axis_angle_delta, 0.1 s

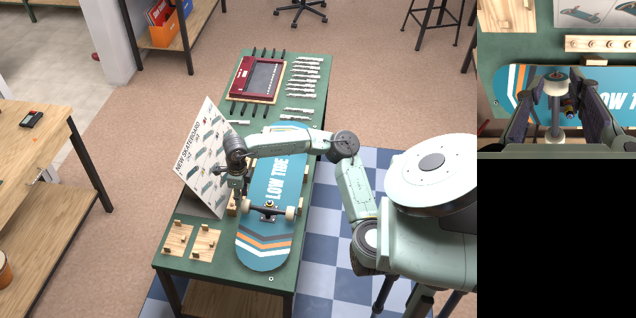R 682 -168 160, 1 0 -100, 0 -100 0, 38. Base. Camera 386 732 1346, 21 -66 -72, -97 -23 -7

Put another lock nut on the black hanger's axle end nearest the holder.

position: -2.7 3.6 0.4; rotation: 0.03 0.09 1.00 3.6; gripper: 1.8
base: 0.0 0.0 0.0
